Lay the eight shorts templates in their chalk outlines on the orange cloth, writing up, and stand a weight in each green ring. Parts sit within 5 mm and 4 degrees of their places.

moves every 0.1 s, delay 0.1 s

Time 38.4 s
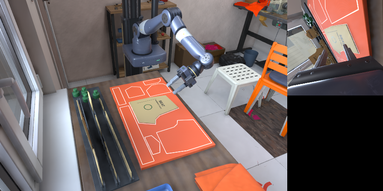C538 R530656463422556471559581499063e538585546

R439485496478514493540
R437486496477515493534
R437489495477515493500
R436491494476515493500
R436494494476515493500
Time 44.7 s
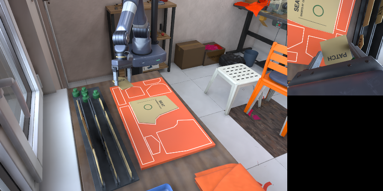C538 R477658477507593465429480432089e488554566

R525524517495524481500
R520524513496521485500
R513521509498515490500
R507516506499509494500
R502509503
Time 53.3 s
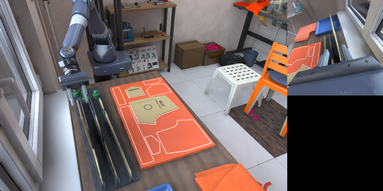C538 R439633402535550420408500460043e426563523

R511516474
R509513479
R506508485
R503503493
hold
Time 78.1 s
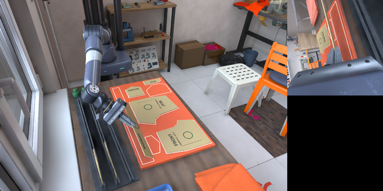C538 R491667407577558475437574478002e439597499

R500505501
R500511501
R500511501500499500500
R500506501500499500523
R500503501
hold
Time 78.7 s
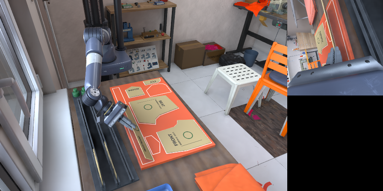C538 R491672408577559476437574477010e439600498

hold
hold
hold
R497499500
R485498496
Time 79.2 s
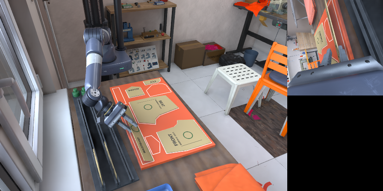C538 R491672407577559476437574477025e439600498

R473496492
R477488495
R488483500
R496487502
hold
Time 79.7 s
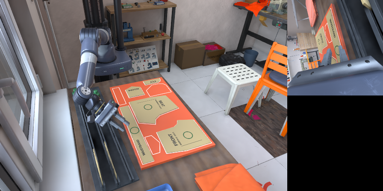C538 R482667405577558476437574477025e434600497

R500499501
hold
R499498501499500501509
R495493499497501505500
R489487497493502510500
R481484491489503516500
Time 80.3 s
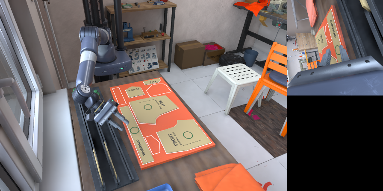C538 R481665405574561473433570476034e434595499

R473485485485504522500
R469488479482503526500
R469491475480502527500
R471496474479501526500
R477501477481500522500
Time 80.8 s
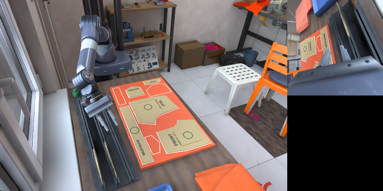C538 R467659395546574451412532464034e436586504

R485506482487500516500
R492509487492500510500
R497506493
R499501499498500501500
hold
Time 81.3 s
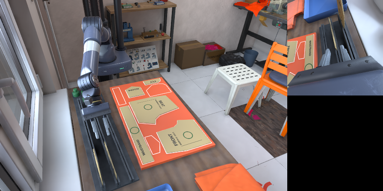C538 R460662386528571435408500460034e438588503

R500500501
R500501499
R502507494501501500500
R504513489502501500500
R506516487
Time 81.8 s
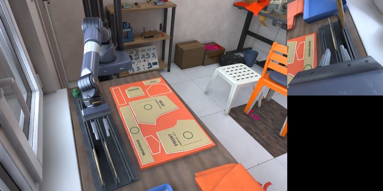C538 R461664384527571435408500461034e439593500

R505513488
R503507494
hold
hold
R500499500500500500466
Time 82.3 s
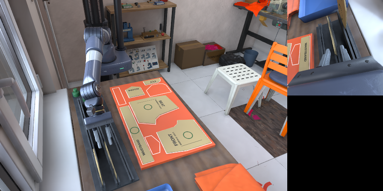C538 R463669380527572436408500461034e439599498

R500499500
hold
hold
hold
hold
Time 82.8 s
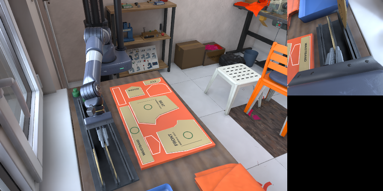C538 R463669380527572436408500461003e440600498

hold
hold
R500493501
R500487501
R500480501
R500476503501500499500
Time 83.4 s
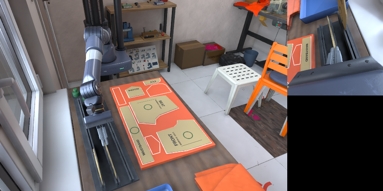C538 R463667380527572436408500461002e439598498

R500474513507502494500
R499477526515505489500
R500479543520507484500
R500482557522508481500
R500484565522509480500
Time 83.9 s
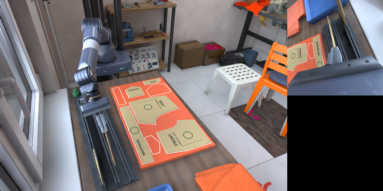C538 R463655391535578448407521469002e437587503

R500488567522509481500
R500490568521509481500
R500491567519509481500
R500493567518510481500
R500494566518511481500
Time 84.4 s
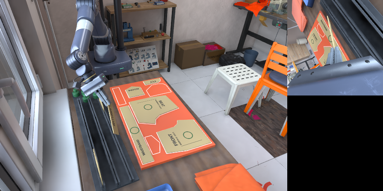C538 R463648425555578470419558500002e431565519

R500495566517511481500
R500496565516511481500
R499498565515512480500
R499500563515512480500
R499503559514513480500
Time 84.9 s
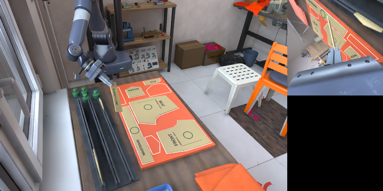C538 R462646464577560477451578539002e425551539

R499507551512512482500
R499511536509509487500
R500513521506506492500
R500509508
R500503502
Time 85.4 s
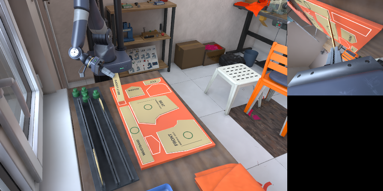C538 R462651483585544472479578559002e421551540

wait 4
R500500500
hold
hold
R500500501
hold
R500501501
R500505500
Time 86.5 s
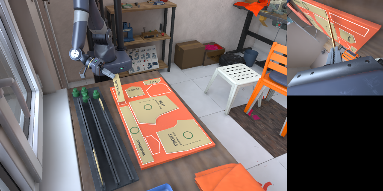C538 R462651483585545472478578559002e421551540

R501509500500500499500
R501509501
R500506501501500500524
hold
R500501500
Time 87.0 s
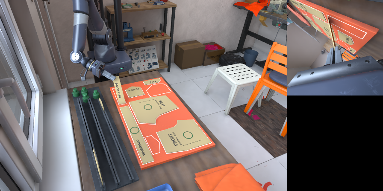C538 R462655483585544473479577560013e420553536

hold
hold
hold
R500500501
R499504504
R498510507
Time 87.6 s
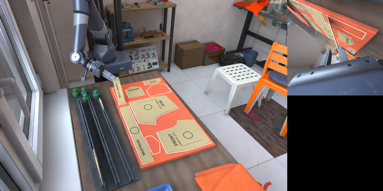C538 R462655484585545473479577560026e421553536

R496517510
R496523511
R496525510
R497525509
R498520506
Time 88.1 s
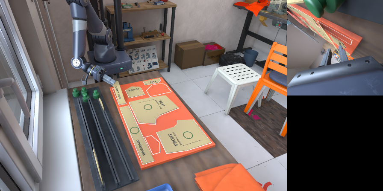C538 R460666489585544473479577560026e417558529

R498514508
R491506526
R484499543
R485489534
R490483515
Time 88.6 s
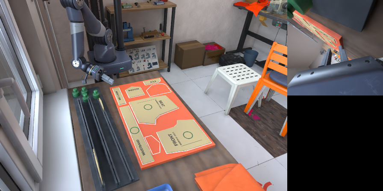C538 R455670501585544472479578560026e411561528

R495487504
R499495501
hold
hold
R497494498497498505508
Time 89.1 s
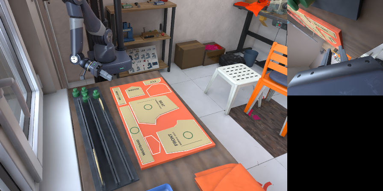C538 R454666503585544473479577560026e410557534

R495489495495495510500
R494486488492491517500
R493485479490488522500
R493485470489485526500
R494488465489483527500
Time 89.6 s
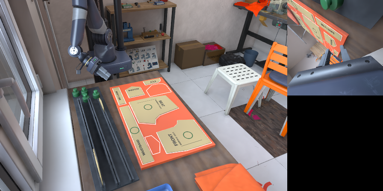C538 R450659494571567479444572540034e421547548

R495490461490481527500
R495492459492480527500
R495494458494479526500
R495496458496477526500
R496499459498476525500
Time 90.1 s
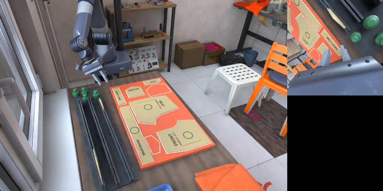C538 R448655472537592489407537501034e429548544

R496502460499476524500
R496506464501477522500
R496509470503479519500
R497513480503485514500
R498514489501491508500
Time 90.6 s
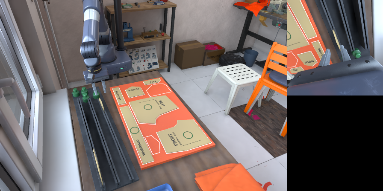C538 R446659454503600500407503463034e437558528

R499508496500496503500
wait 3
R499500501
hold
R499500502
hold
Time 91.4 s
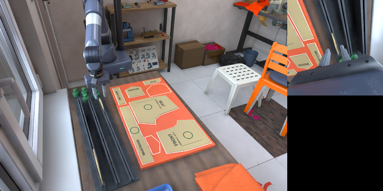C538 R446662453501600500408501460034e438560526

R499499501
hold
hold
R499509500500500501500
R499519500501500502500
R499522500
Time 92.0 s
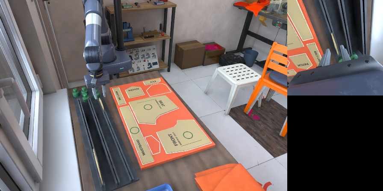C538 R446665453500600500408500460034e438562524

R500518500
R499511501
hold
hold
R500499501500500500466
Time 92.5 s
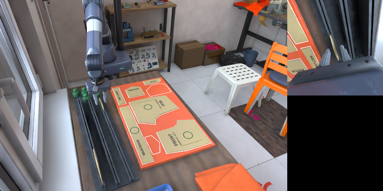C538 R446671453499600501408499460034e438564521

hold
hold
hold
hold
hold
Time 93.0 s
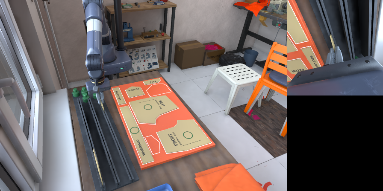C538 R446671453499600501408499460003e439564522

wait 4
R500498500
hold
hold
hold
R500494501
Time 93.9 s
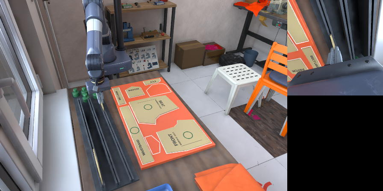C538 R446671453499600501408499460002e439564522

R500488501
R500481501
R500474500
R499469501
R499465501
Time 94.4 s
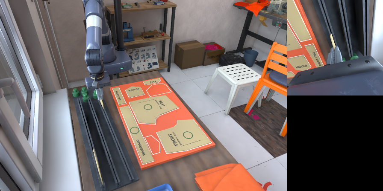C538 R446663453499600501408499460002e438561525

R499463501
R500462501
R500470501
R500479501
R500490501
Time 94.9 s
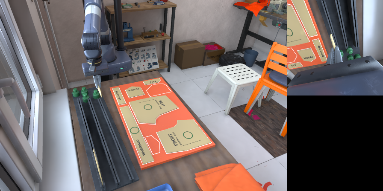C538 R446644453499600501408499460002e437555532

hold
R499499500
hold
hold
R500500501 B499503497
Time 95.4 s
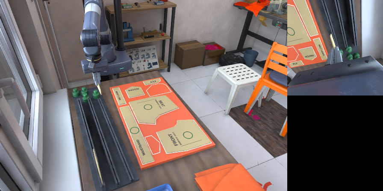C538 R446642453499600501408499460002e437555532

B496509490
B494516483
B491523476
B489529470
B487535463
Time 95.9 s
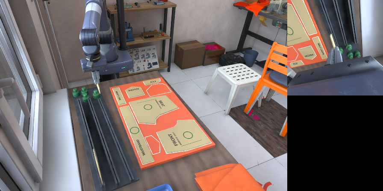C538 R444643456499600501407499464002e439555536

B486540458
B484546452
B483550447
B481554442
B480559438
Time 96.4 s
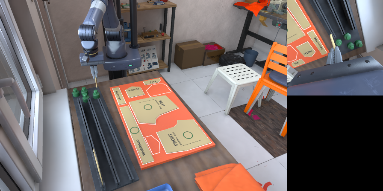C538 R439642471499600501402499480002e448555549

B479562435
B479564433
B478567429
B477568428
B477568428
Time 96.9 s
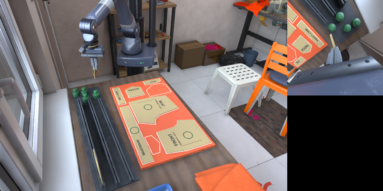C538 R436642495500600501400499508002e468555570

B477569427
B478568429
B478568429
B478566431
B479563434
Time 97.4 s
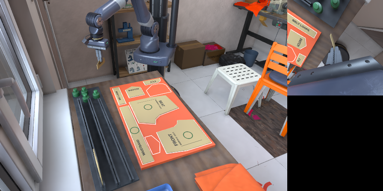C538 R439642517500600501405499532002e486555581

B480560437
B481557440
B482552444
B483547450
B485542455
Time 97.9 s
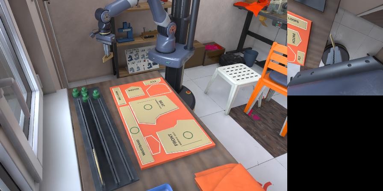C538 R447642536500600501415499553002e507555587

B487537462
B489531468
B491524475
B493517481
B496511488
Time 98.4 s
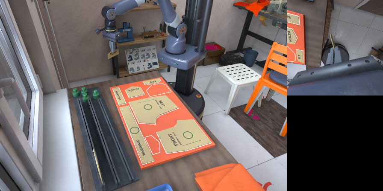C538 R454642546500600501423499564002e520555589

B498505494
B500504497
B502510495
B504519490
B506528486
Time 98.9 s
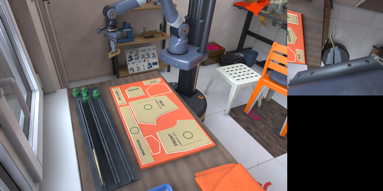C538 R455642547501600501425500566002e523555588

B507536482
B509543478
B510549475
B511554472
B512558470
